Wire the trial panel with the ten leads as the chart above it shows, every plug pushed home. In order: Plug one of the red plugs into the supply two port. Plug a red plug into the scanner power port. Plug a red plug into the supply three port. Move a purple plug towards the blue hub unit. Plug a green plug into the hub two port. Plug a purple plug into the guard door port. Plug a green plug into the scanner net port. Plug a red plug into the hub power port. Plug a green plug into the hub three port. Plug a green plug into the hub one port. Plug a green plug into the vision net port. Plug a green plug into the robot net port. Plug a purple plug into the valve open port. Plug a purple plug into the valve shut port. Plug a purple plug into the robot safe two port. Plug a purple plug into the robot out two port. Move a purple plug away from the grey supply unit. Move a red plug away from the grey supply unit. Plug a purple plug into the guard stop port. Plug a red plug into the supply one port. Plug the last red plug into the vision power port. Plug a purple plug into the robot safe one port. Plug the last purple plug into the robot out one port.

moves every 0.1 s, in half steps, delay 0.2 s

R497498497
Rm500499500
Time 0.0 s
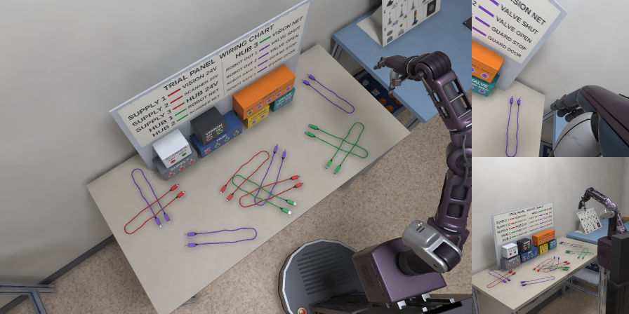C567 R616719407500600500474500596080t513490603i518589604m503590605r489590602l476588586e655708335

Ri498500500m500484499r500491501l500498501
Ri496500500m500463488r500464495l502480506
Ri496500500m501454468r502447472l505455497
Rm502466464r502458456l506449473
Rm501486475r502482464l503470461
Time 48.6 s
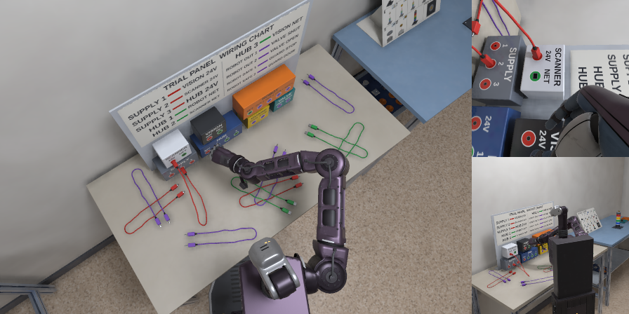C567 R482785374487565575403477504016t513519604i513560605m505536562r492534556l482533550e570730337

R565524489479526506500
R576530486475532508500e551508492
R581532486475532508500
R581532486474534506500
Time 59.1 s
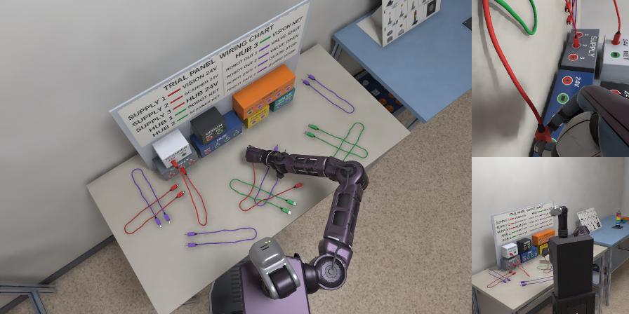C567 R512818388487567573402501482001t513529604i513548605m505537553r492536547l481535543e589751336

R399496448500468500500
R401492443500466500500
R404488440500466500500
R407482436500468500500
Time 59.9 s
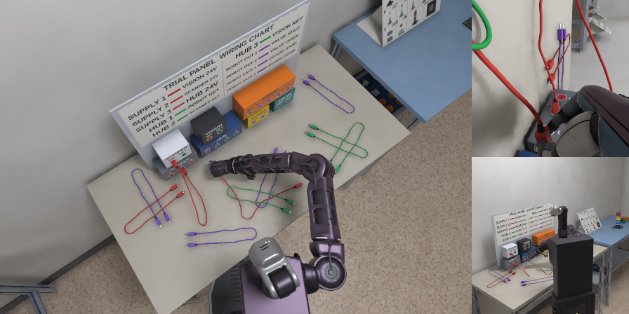C567 R473815369458568560419501442001t513529604i513548605m505537553r492536547l481535543e562748340

R464532502
R480532510
R489522509
R495512504500500500500
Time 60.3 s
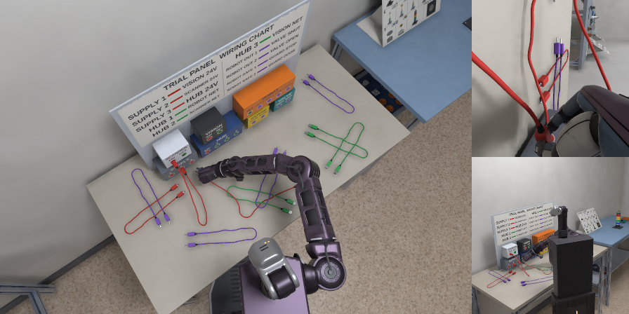C567 R461818364451568554426501432001t513529604i513548605m505537553r492536547l481535543e552750340

hold
hold
hold
hold
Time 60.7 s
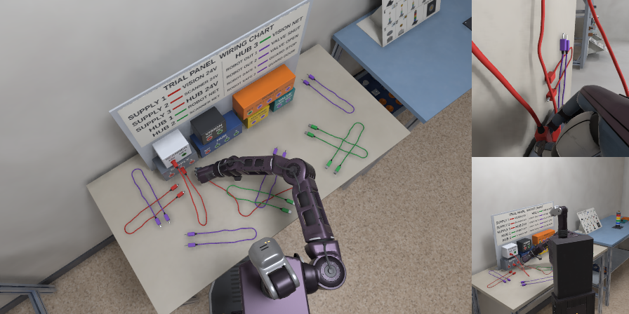C567 R460821366451568554426501432001t513529604i513548605m505537553r492536547l481535543e550754339

hold
hold
hold
hold
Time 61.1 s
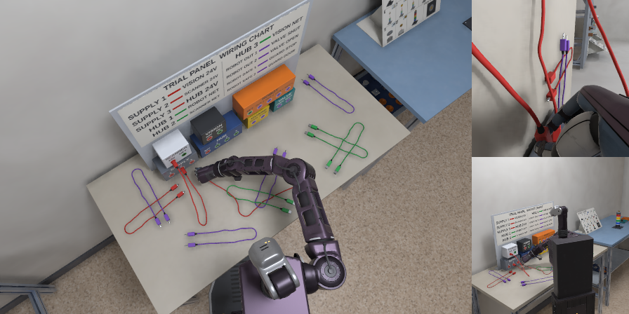C567 R460821366451568554426501432001t513529604i513548605m505537553r492536547l481535543e550754339

hold
hold
R492498507493506494500
R485496517487514490500t502510497i502491497
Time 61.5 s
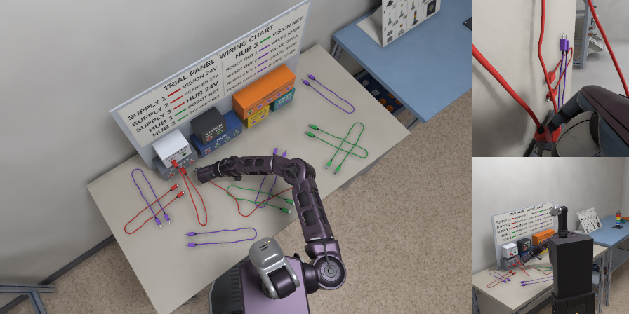C567 R460821366451568554426501432001t513529604i513548605m505537553r492536547l481535543e550754339

R477494522484518487500e447476491
R478496520484518487500e451484490
R486498512490512491500t501509497i501492497
hold
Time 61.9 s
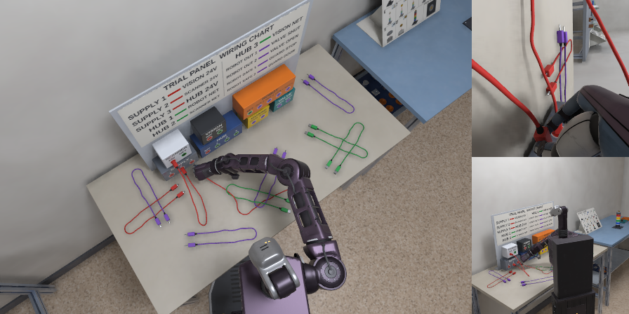C567 R458821368458574553422500438001t513529604i514549605m505537553r492536547l481535543e544750338

Rt501508497
R502498499
hold
hold
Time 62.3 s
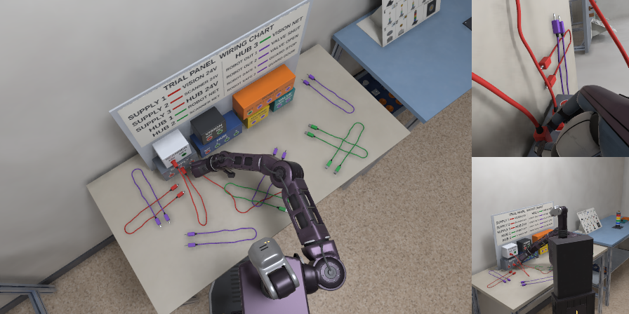C567 R457821370464578551419501442002t513529604i514549605m505537553r492536547l481535543e539749337

hold
hold
hold
hold
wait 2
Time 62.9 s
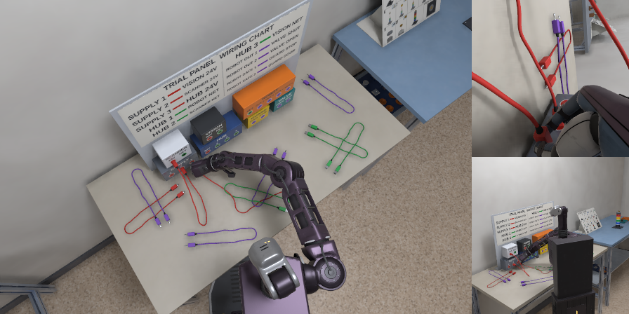C567 R457821370464578551419501442002t513528604i514549605m505537553r492536547l481535543e539749337

R496498502497506497500t502510497i501490496
R494498502493510494500t502511497i501489496
R494498502494508496500
hold
hold
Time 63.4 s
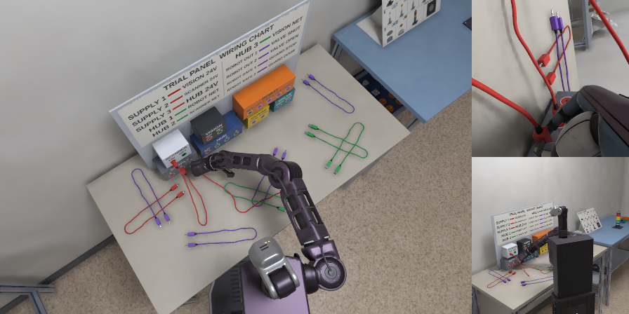C567 R456821371468581550416501445001t514529604i514548605m505537553r492536547l481535543e537748336

hold
hold
hold
hold
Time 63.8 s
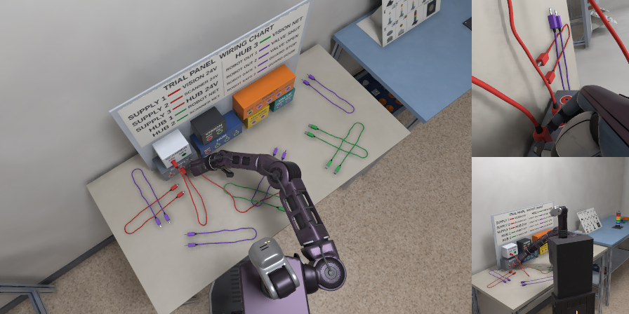C567 R456821371468581550416501446002t514528604i513549605m505537553r492536547l481535543e537748336

hold
hold
hold
hold
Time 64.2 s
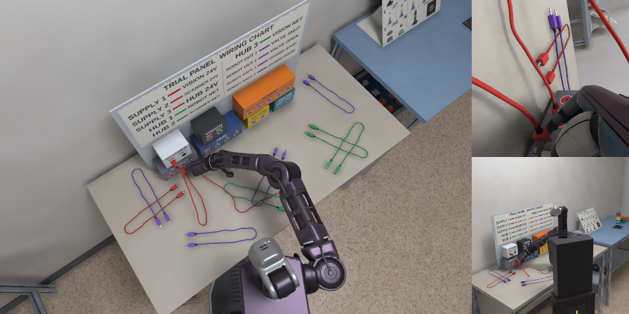C567 R456821371468581550416501446003t514528604i513549605m505537553r492536547l481535543e537748336

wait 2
R497498499499500498500
R494496502497498497500e492504497
R491496506496496495500t500512496e488510496
R492498507498496496500
R494500507499496498500
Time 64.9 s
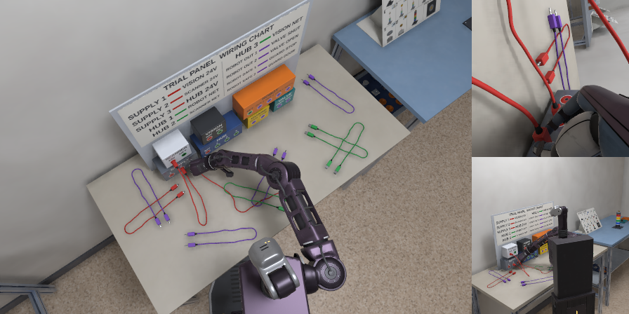C567 R456821371469581549416501445003t514528604i513549605m505537553r492536547l481535543e536748336

R496500506501496497500
R495500504
hold
hold
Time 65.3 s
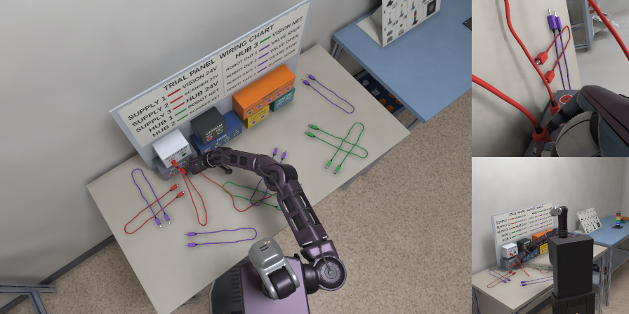C567 R455821373469583547418502442003t514528604i513549605m505537553r492536547l481535543e533750335

hold
hold
hold
R499500503505500502500t498511496
R500500504509500507500t498510497i502490497e520510507
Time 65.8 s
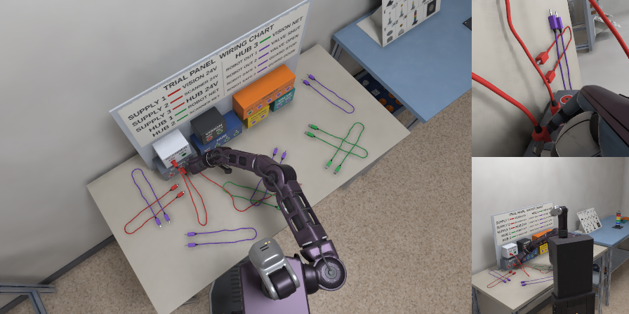C567 R455821373469583547418503442003t515528604i513549605m505537553r492536547l481535543e533750335

R499502503518500512500t498509497i501491497
R498502501524500516500i501492497
R500502500526500517500
R500502500523500514500t498508498
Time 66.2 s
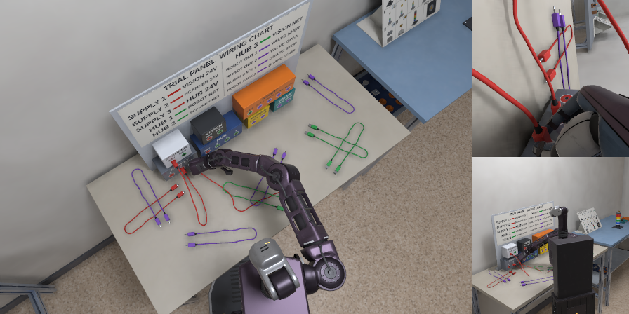C567 R455821373465577553418503442003t514527604i513549605m505537553r492536547l481535543e536752336

R500500500515502509500
R498498501t499508498i501493498m500500501
hold
hold
